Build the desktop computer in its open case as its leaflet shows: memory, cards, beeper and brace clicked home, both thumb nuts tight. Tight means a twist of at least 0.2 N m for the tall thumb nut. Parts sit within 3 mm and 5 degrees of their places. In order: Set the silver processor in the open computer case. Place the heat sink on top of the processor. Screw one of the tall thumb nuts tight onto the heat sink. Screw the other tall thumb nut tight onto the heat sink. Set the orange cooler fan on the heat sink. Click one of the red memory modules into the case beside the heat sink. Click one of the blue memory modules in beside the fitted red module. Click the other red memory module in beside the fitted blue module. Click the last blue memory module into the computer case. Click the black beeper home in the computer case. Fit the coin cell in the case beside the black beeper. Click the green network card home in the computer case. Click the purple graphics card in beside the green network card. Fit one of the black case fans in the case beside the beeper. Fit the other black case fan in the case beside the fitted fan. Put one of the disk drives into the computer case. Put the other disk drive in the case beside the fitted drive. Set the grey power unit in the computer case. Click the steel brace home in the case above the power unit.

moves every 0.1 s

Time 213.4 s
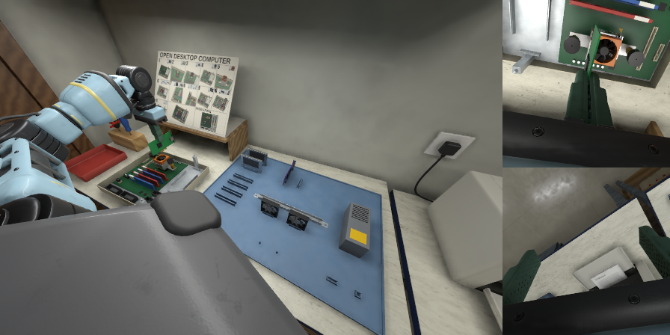C541 R600530192500600500433500574110e585504122 L410590388500600499410501543000e384550318 E549541

L449501519
L450507519500499501500
L453514518
L461527515
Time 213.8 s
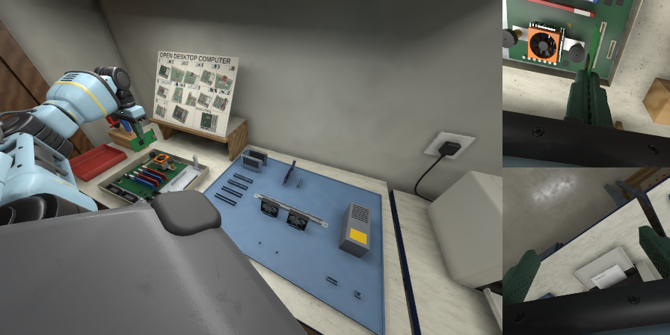C541 R600530192500600500433500574110e585504122 L385593397500600498409501542000e386548321 E549541

L471538511
L484538507e507505505
L495531503
L500518502
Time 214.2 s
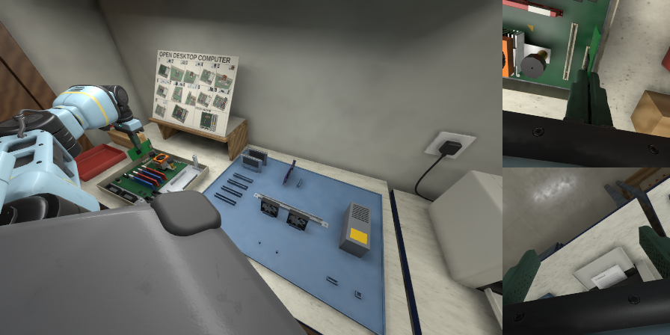C541 R600530192500600500433501574110e585504122 L376607399499600499409500542000e389549324 E549541

L501505501
hold
hold
L500506500501499499500
